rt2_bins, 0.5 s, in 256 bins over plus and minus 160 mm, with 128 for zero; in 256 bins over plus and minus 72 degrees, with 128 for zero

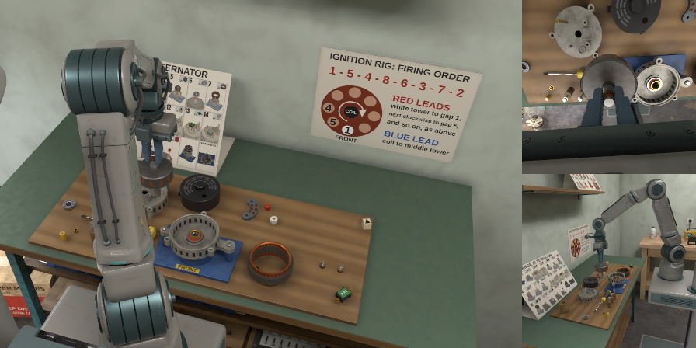R 477 150 248, 0 0 -100, 3 -100 0, 15. Base. Camera -416 -314 1087, 73 17 -67, 26 -96 4

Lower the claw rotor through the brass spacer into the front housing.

0 93 62 124 128 128 127 239 128 128 128
